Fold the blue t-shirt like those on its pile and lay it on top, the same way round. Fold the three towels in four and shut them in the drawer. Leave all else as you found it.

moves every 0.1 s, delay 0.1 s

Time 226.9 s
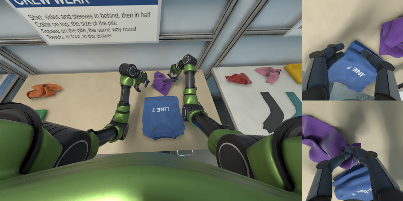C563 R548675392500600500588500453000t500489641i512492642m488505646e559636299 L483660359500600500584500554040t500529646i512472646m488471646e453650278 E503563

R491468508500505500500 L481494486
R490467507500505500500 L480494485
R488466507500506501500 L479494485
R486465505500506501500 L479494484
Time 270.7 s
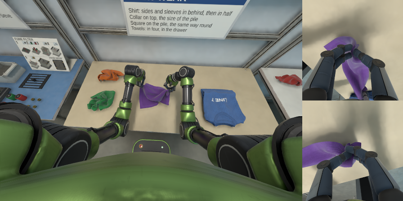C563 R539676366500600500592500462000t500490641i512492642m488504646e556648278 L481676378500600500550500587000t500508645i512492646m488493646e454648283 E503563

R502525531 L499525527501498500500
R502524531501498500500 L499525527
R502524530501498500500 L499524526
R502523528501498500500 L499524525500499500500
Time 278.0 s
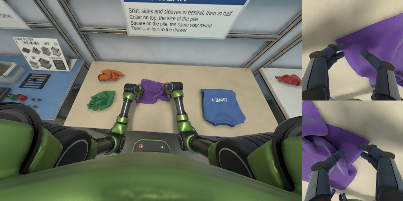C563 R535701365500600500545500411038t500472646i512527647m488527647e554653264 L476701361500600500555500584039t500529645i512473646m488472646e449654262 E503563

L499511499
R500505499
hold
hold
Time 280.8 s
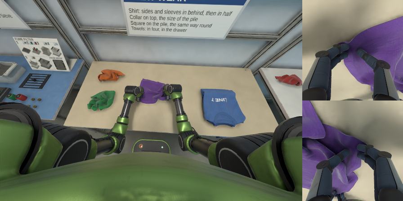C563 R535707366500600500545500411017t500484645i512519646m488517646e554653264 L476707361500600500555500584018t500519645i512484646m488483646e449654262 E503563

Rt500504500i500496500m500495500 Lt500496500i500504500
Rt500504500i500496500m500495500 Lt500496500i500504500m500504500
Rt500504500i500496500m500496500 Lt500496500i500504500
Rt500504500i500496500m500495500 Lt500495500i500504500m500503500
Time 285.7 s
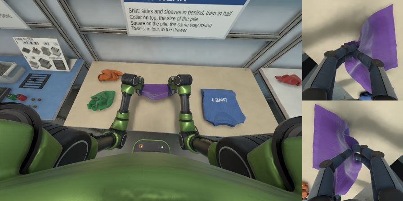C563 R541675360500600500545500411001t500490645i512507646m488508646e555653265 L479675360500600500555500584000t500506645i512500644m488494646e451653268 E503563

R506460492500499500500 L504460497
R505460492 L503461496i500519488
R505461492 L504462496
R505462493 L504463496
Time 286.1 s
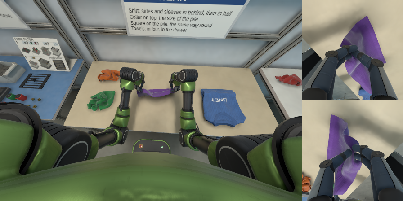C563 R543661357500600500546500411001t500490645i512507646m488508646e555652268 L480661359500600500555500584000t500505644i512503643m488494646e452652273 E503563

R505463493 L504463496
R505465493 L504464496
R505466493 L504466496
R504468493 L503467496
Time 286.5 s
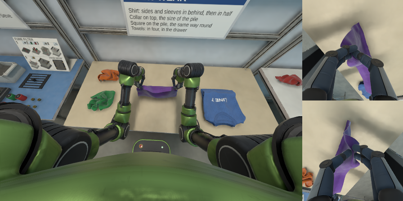C563 R544649355500600500546500411001t500490645i512507646m488508646e555650274 L482649358500600500555500584000t500505644i512503643m488494646e455650279 E503563

R504469493 L503469496
R503471493 L503471496
R503473494 L503473497
R503476495 L502476497
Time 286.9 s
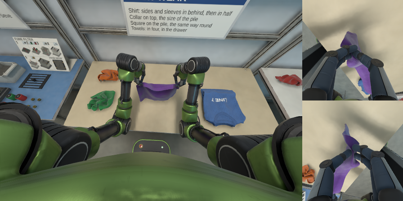C563 R546639353500600500546500411001t500490645i512507646m488508646e555648280 L483639357500600500555500584000t500505644i512503643m488494646e457647286 E503563

R502483496 L501483498
hold
hold
hold
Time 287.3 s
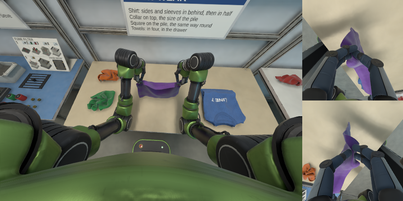C563 R546634353500600500546500411001t500490645i512507646m488508646e556646284 L483634356500600499555501584000t500505644i512503643m488494646e458645290 E503563

hold
hold
hold
hold
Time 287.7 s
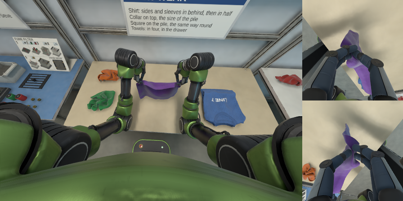C563 R546633353500600500546500411001t500490645i512507646m488508646e556646284 L483633356500600499555501584000t500505644i512503643m488494646e458645290 E503563

hold
hold
hold
hold
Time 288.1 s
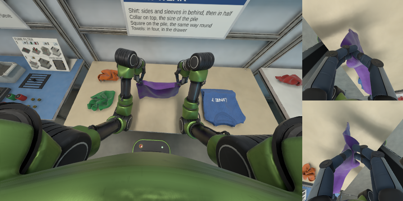C563 R546633353500600500546500411001t500490645i512507646m488508646e556646284 L483634356500600499555501584000t500505644i512503643m488494646e458645290 E503563

hold
hold
hold
hold
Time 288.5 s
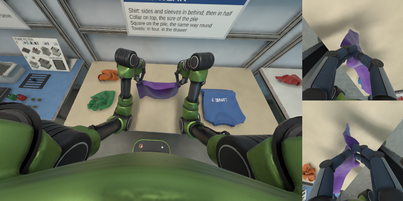C563 R546634353500600500546500411001t500490645i512507646m488508646e556646284 L483634356500600499555501584000t500505644i512503643m488494646e458645290 E503563

hold
hold
hold
hold
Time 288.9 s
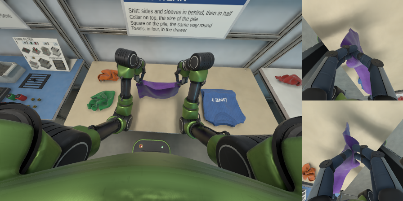C563 R546634353500600500546500411001t500490645i512507646m488508646e556646284 L483634356500600499555501584000t500505644i512503643m488494646e458645290 E503563

hold
hold
hold
hold
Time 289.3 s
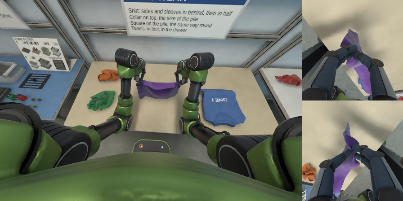C563 R546634353500600500546500411001t500490645i512507646m488508646e556646284 L483634356500600499555501584000t500505644i512503643m488494646e458645290 E503563

hold
hold
hold
hold
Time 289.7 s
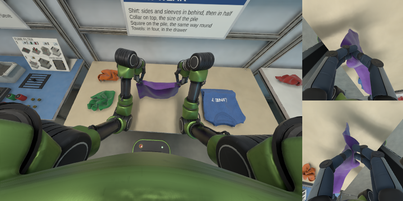C563 R546634353500600500546500411001t500490645i512507646m488508646e556646284 L483634356500600499555501584000t500505644i512503643m488494646e458645290 E503563

hold
hold
hold
R500505500 L500505499
R501510501 L500510501
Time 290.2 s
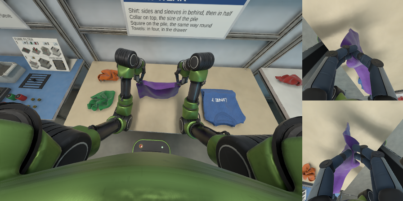C563 R546634353500600500546500411001t500490645i512507646m488508646e556646284 L483634356500600499555501584000t500505644i512503643m488494646e458645290 E503563

R501515502 L499515502
R501517504 L499517504
R501518506 L499519506
R501519508 L499519508
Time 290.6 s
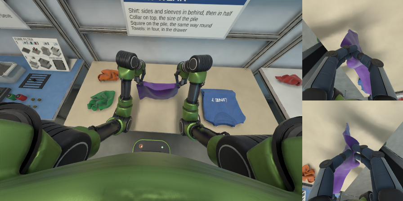C563 R547638354500600500546500411001t500490645i512507646m488508646e556647281 L483638357500600499555501584000t500505644i512503643m488494646e457646287 E503563

R501519510 L500519510
R501519512 L500519511
R501518515 L500519515
R501518519 L500518519
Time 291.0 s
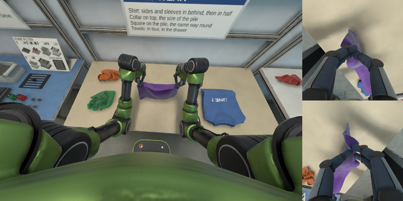C563 R547644357500600500546500411001t500490645i512507646m488508646e556648279 L483644361500600499555501584000t500505644i512503643m488494646e457647285 E503563

R501517523 L501517524
R501517527 L501517527
R501518529 L502518528
R501519529 L501519528
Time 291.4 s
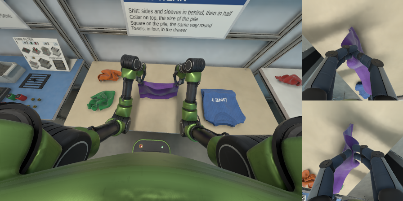C563 R547650364500600499546500411001t500490645i512507646m488508646e556647281 L484650368500600499555501584000t500505644i512503643m488494646e456646287 E503563

R502521527 L501521527
R502523525 L501523525
R501524524 L501525524
R501526523 L501526523
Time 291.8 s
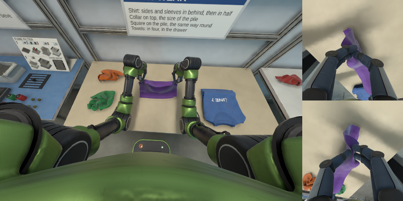C563 R548657374500600499546500411001t500490645i512507646m488508646e556646284 L484658377500600499555501584000t500505644i512503643m488494646e457645290 E503563

R501526523 L501526523
R501526522 L501526523
R501525522 L501525522
R501525522 L501525521
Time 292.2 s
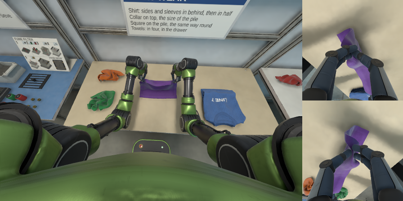C563 R548666382500600499546500411001t500490645i512507646m488508646e557644287 L484666386500600499555501584000t500505644i512503643m488494646e457643293 E503563

R501523521 L501523521
R501522520 L501522521
R501521519 L501521520
R501519519 L500520519
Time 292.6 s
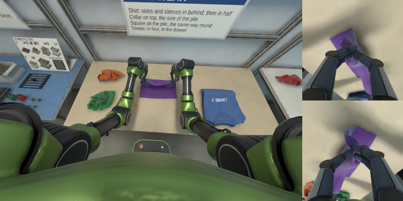C563 R549675389500600499546500411001t500490645i512507646m488508646e557642290 L485675393500600499555501584000t500505644i512503643m488494646e457641297 E503563

R501518518 L500518518
R501517517 L500517517
R501516516 L501516516
R501515515 L501515514
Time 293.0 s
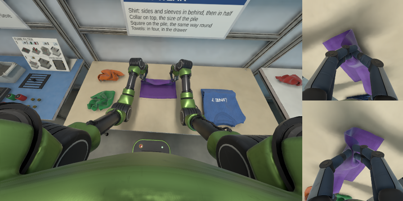C563 R549681396500600499546500411001t500490645i512507646m488508646e557639295 L485681399500600499555501584000t500505644i512503643m488494646e458638301 E503563

R501513514 L501514513
R501512512 L500512511
R500507508 L500508508
hold
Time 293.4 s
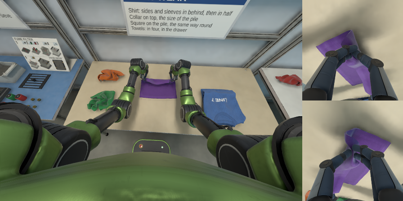C563 R549686401500600500546500411001t500490645i512507646m488508646e557637299 L485687404500600499555501584000t500505644i512503643m488494646e458635305 E503563

hold
hold
hold
hold
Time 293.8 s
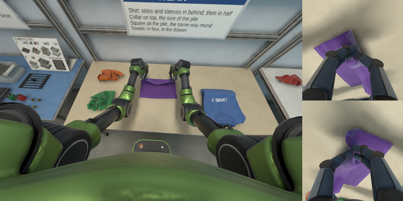C563 R549687402500600500546500411001t500490645i512507646m488508646e557636300 L485688406500600499555501584000t500505644i512503643m488494646e458634306 E503563

R501500495 L500499494
R501500490 L500499489
R502500486 L500499483
R502499483 L500499481
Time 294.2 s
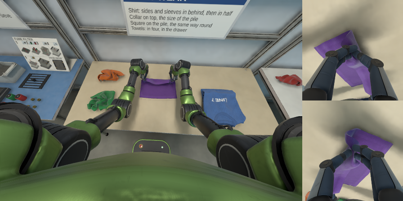C563 R550687401500600500546500411001t500490645i512507646m488508646e557637298 L486688404500600499555501584000t500505644i512503643m488494646e458635305 E503563

R503499483 L500500479
R503501481 L500501479
R503505481 L500505478
R502510480 L500509478
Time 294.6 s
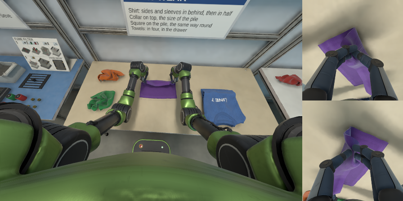C563 R551687396500600500546500411001t500490645i512507646m488508646e557640294 L486688398500600500555500584000t500505644i512503643m488494646e457639299 E503563

R502514481 L500515477
R502518480 L501518478
R502518480 L501518478
R502518480 L501518478
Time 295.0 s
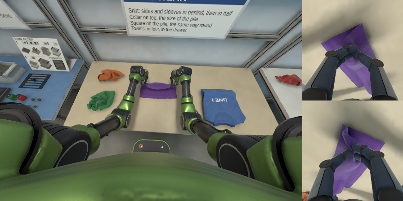C563 R551692390500600500546500411001t500490645i512507646m488508646e558644288 L486692391500600500555500584000t500505644i512503643m488494646e456643292 E503563

R502517480 L500517479
R502516481 L500516480
R501515483 L500515482
R501514485 L500514485
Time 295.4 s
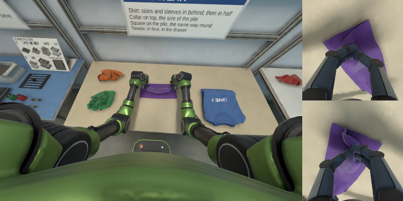C563 R552698384500600500546500411001t500490645i512507646m488508646e558647281 L486698385500600499555500584000t500505644i512503643m488494646e455647286 E503563

R501513488 L500513488
R501512490 L500512490
R500511492 L500511492
R500509494 L500509494
